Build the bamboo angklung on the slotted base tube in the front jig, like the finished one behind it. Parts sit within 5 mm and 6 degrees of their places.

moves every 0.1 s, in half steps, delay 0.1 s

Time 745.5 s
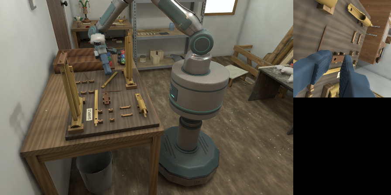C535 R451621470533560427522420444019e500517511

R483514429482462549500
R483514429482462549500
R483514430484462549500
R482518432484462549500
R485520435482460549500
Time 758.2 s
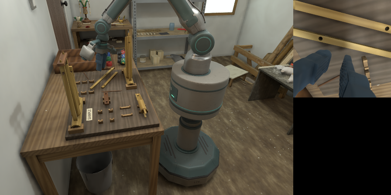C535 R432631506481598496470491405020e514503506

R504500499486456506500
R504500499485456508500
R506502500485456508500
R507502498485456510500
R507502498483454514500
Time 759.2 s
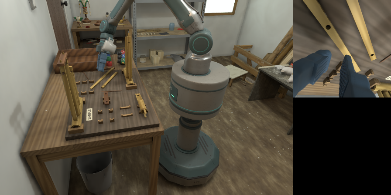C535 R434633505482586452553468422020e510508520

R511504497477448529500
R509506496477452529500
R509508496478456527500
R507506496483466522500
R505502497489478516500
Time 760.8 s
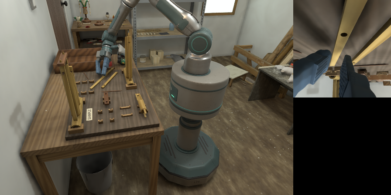C535 R437639502491565425593477470020e499523531

R501514498
R501510498
hold
hold
R502504499501500498491
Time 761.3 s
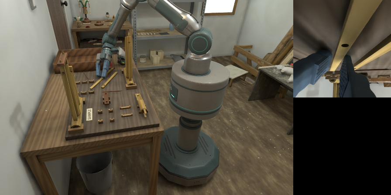C535 R436642502491565425593478470019e498525532

hold
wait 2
R503502497
hold
R503502497502500501497
R503502497502500501497
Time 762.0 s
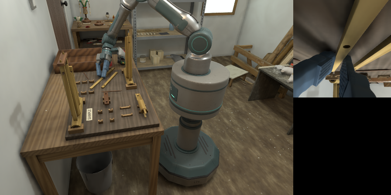C535 R436642502491565425593477470013e498525532

R503502497500500500506
hold
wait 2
R503496497
R503488497
R505468497501502498500
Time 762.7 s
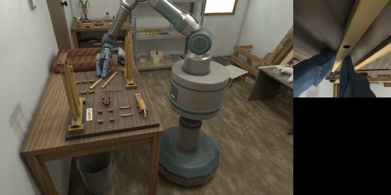C535 R436642502491565425592477470013e498525532

R504450499499506496500
R508442500500514485500
R512446501499522475500
R516454501496532463500
R522460502496538457500
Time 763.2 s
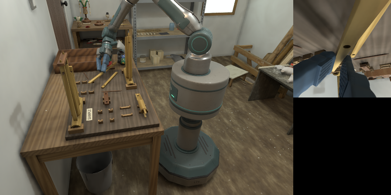C535 R438630502491566426584465458013e505516529

R528464504497540453500
R532466503497542453500
R532466503495542453500
R534466504495542453500
R534466504497542453500
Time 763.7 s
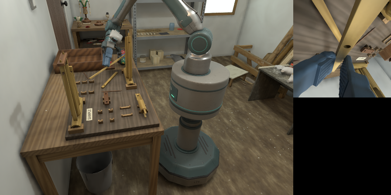C535 R444623503491567427547438437013e511509528

R537464502497542453500
R537464502497542453500
R536466504497542453500
R536466504497542453500
R537466502497542453500
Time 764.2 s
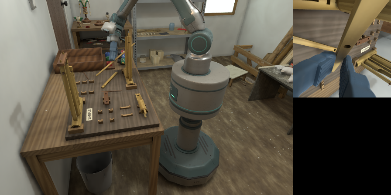C535 R453614504492569428491428431013e520501527

R537466502497542453500
R537468502497542453500
R537468502499544454500
R537470500499544454500
R535472500499544454500
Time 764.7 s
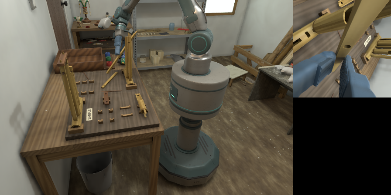C535 R462606506494571429438442448013e530495524

R534476499499542454500
R532480497499542454500
R530482496500544456500
R527490493502542459500
R523494494503538461500
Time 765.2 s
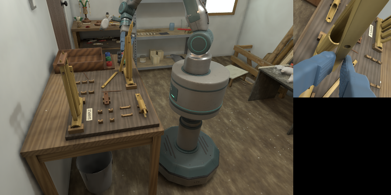C535 R471601505495572431405475480013e538491522

R514500494501528469500
R509500496502518480500
R505500497
R503498497501502498500
hold
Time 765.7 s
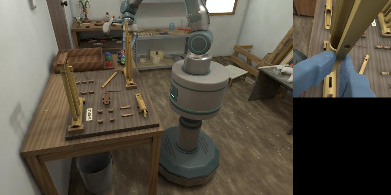C535 R474601505498574433400498502013e540489520

hold
R502498499500502500500
hold
hold
R502500499
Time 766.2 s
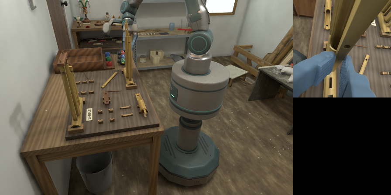C535 R474601504497574433400499503013e541489520

R503504497
R503506497500502500500
R504506495
R503504497
R503502497
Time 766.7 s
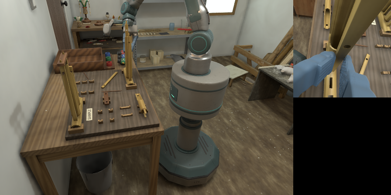C535 R474602504496574433400499504013e540490520

hold
hold
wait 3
R503498497
hold
hold
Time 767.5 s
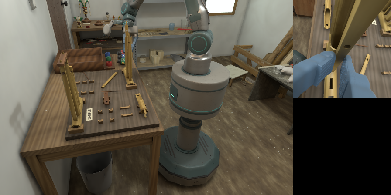C535 R474603504497574433400499504013e540490520

hold
R502498499
R502500499
R503502497
R503504497
R502504499499500502500
R502504499
R502504499
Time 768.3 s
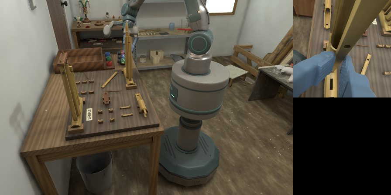C535 R474604503496574433400498504013e539490520

R502504499
R502506499
R502506499
R502508499
R502508499
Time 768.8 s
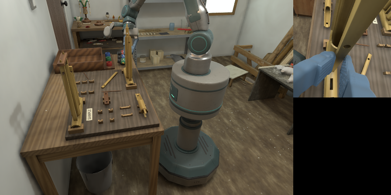C535 R474606503496574433400498504013e538491521

R502510499
R502510499
R502510499
R502508499
R502510499
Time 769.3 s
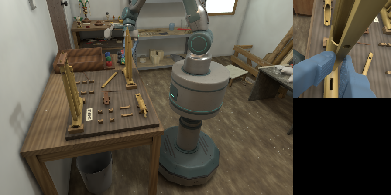C535 R474609503496574433400498504013e536492522

R502510499
R502510499
R502508499
R502508499
R502498499
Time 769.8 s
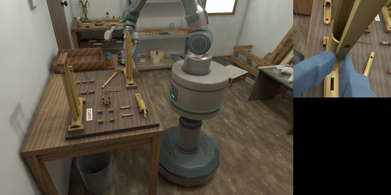C535 R474612503496573432400498504013e534493523

hold
hold
hold
hold
hold
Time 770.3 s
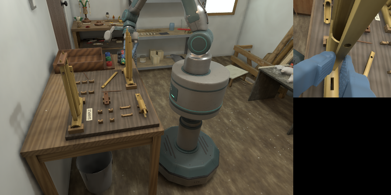C535 R474612503496574433400498504013e535492523

R502496499500500500511
hold
hold
hold
hold
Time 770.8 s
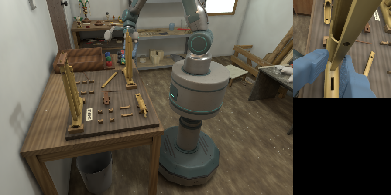C535 R474611503496574433400498504024e535492523

hold
hold
hold
hold
hold
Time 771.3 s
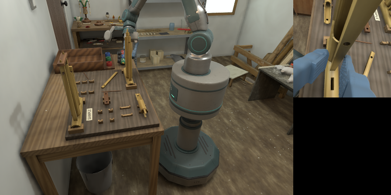C535 R474611503496574433400498504024e535492523

hold
hold
hold
R501498502
R500496508
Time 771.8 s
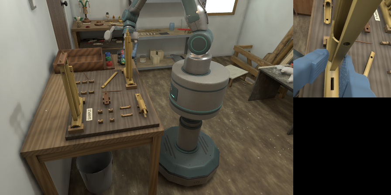C535 R474611503496574433400498504024e535492523

R499490525
R503486540
R507482548502494509500
R512478543503484518500
R521474527506472529500
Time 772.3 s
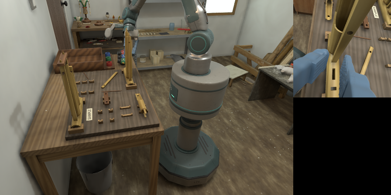C535 R474609511495574433400496502024e536493525

R528470510507464540500
R539466495506458543500
R546462484506454545500
R549462475508452544500
R550462464508452544505
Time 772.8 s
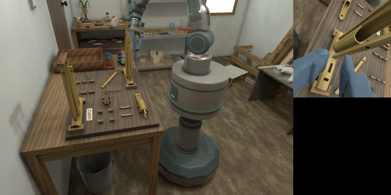C535 R482602514491575434412464470024e547488522

R548464456509450542500
R547470447510450538524
R544476440513448535500
R542482433513446533500
R540490428512444531500
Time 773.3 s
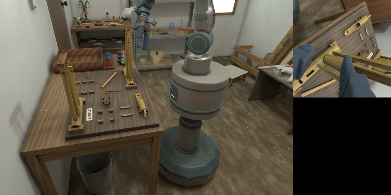C535 R494594502492578438452442434048e564482511

R539498424513442527500
R535504421514442525500
R534510418514442523500
R530518417512442522500
R524524417512442524500
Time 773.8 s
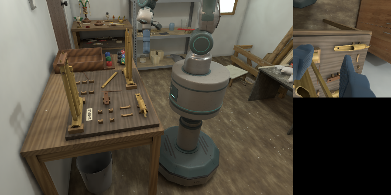C535 R504595480503586448513448415048e576481504

R515528419507440525500
R510534422503440526500
R501540423499442525500
R497544424497442526500
R493548425494442527500
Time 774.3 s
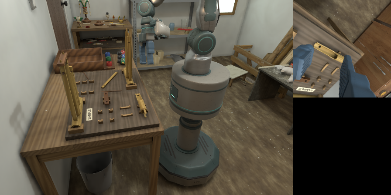C535 R507603462509590456561461431048e571482503

R491552429492442529500
R486556433490444528500
R483558437488444528500
R484558441488444528500
R484556447488446528500
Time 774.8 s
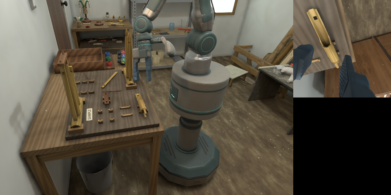C535 R504618442510589455596480482048e548486492

R488552455488452526500
R492548462489458522500
R495534474491470516500
R498520485495482511500
R499508496498492506500
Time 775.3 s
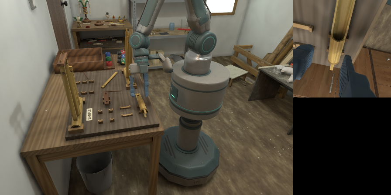C535 R501630432511587452598498518048e537492485

R502502501
hold
hold
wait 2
R499496504
hold
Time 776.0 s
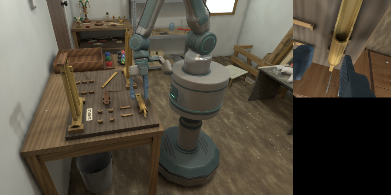C535 R501631432511587452598500522048e536492484

R501498502
hold
hold
R504508499
R507518496498500499500
R510530488
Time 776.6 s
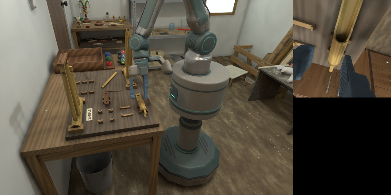C535 R501632431511587452598500522048e534493483

R511536484
R509536484
R504528485
R501518490
R500510494
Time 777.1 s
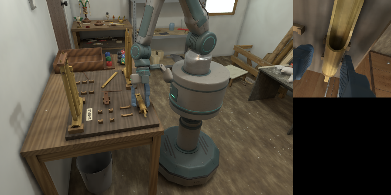C535 R503641427511587451598500522048e528498477

hold
hold
hold
R501498502500500500472
hold
hold
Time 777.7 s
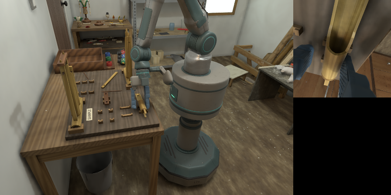C535 R503642427511587451598500522048e528499476

R502496501
hold
hold
hold
R501498502500500500491
hold
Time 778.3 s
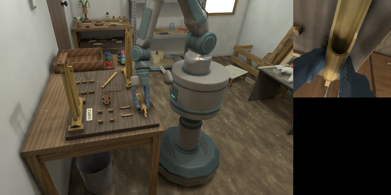C535 R503642427511587451598500522027e528499476

hold
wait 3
R502490501
R502482501
R501464502501498498500
R497450503502500494500
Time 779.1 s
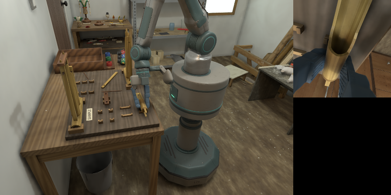C535 R503640427511587451598499522027e530497478

R488448511504500485500
R475456522512502474500
R452468538519506462500
R434478554528508454500
R419482570533512449500
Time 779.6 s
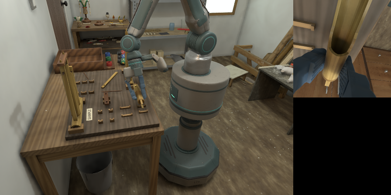C535 R495629432529587459595476518027e526498482

R411482583536514448500
R414482589537520450500
R421482592537524450500
R434482591537530452500
R445484590534534456500
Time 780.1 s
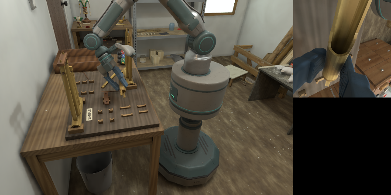C535 R473624453562575478575435488027e502517487

R455484589533540459500
R465482586530544461500
R474484582530548463500
R481486580529550465500
R486486577528550469500
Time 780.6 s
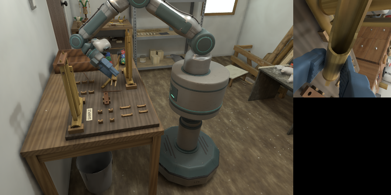C535 R463621474576559471540424449027e492528498

R491486574527552470500
R496486570527552472500
R501486567527554472500
R505488562526554474500
R509490557526554474500
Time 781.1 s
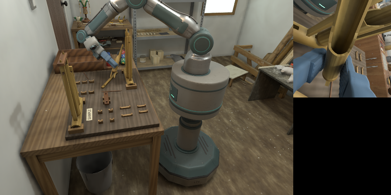C535 R461618493571548449488436424027e491530516

R513490549524554474500
R517490542524554474500
R523492536522554473500
R525494528523556471500
R527496520521556471500
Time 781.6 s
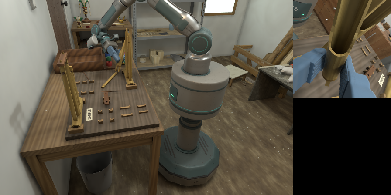C535 R465616506549546426434465434027e501521532

R527498514521554471500
R523502507519552472500
R518504501516550473500
R513504499511538478500
R509502498506524487500
